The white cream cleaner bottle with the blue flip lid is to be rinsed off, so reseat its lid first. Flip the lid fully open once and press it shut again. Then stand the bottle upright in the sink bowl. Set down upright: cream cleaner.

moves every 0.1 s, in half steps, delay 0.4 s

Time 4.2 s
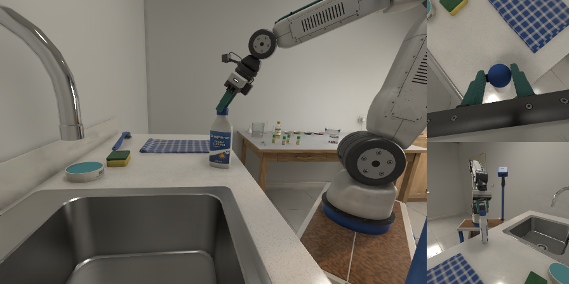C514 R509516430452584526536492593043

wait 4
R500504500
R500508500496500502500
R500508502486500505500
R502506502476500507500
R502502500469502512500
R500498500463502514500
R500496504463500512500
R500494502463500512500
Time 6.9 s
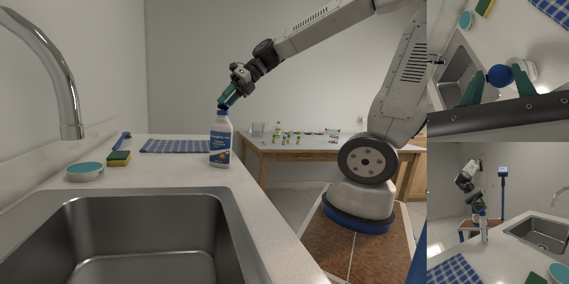C514 R509513431436575484533546583063

R502502504535500486500
R502504508535500486500
R505502510535500486500
R505496512531500488500
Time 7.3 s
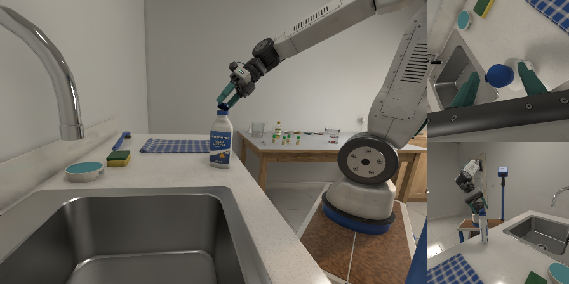C514 R509514431438578490534537586066

R505484516524500493500
R509476522514500495500
R511472527
R512472533
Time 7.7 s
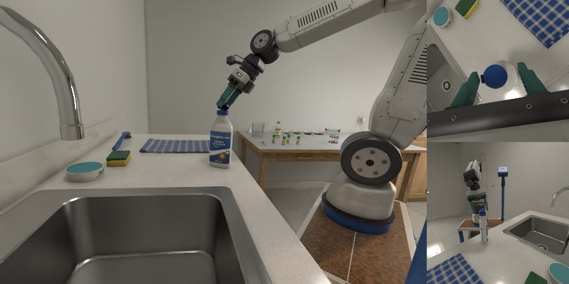C514 R510514433446584510536513592066

R514482535
R514492535
R512502531
R511510527
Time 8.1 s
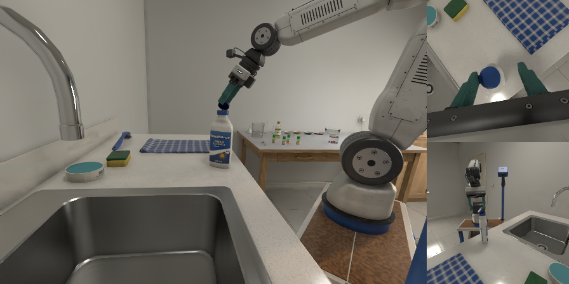C514 R512509438449584520536500593066

R509516524
R507516518
R505512512
R504508508
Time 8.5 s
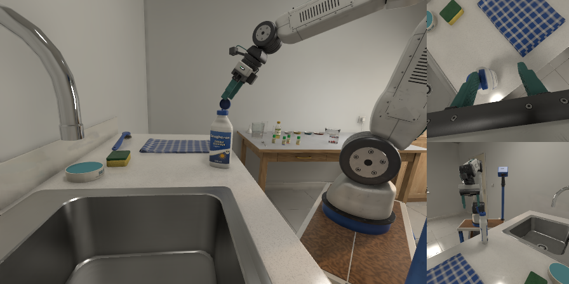C514 R515507445449584519536500593066

R502506504
hold
hold
R491506474490500503500
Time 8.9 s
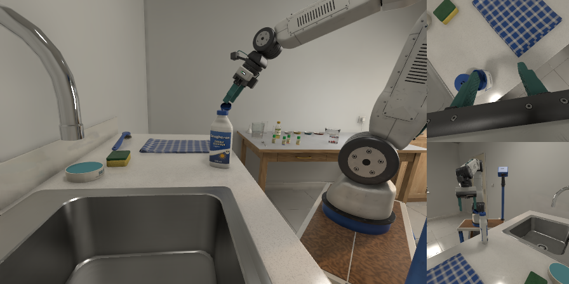C514 R516511449449584519536500593066

R481510451478500507500
R477512443474500509500
R479508447476500509500
R486496461486500505500
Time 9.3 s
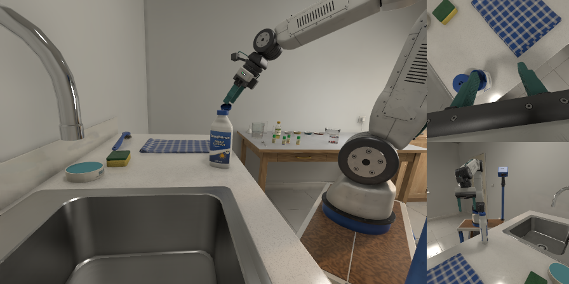C514 R517511449449584519536501593066

R491482476
R493474480502500500500
R491472476508500498500
R488476469510500497500
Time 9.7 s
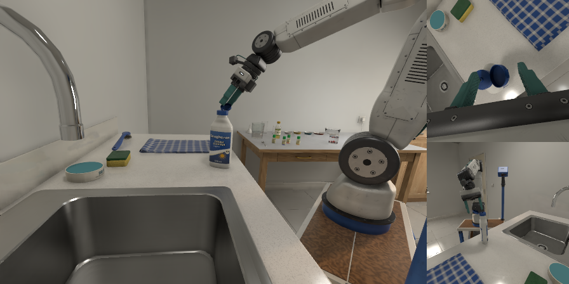C514 R512513437444583504536520591066

R484484463512498495500
R486494465512498495500
R486506467512500495500
R488516469512500495500
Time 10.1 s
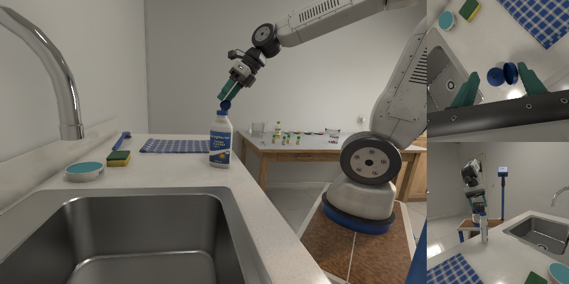C514 R510508433445583506537518591066

R489522473512500495500
R493524480508500498500
R495526486504500498500
R498522494
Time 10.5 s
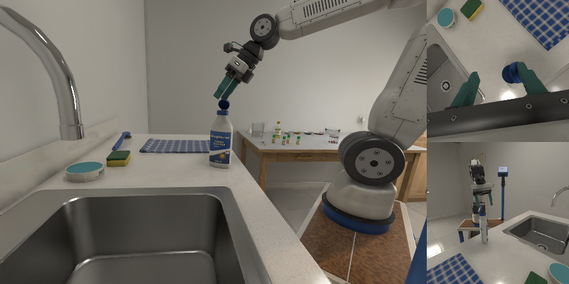C514 R507508424448584515537506593066

R500518498
R500522500500500500500
R500526500
R500526500
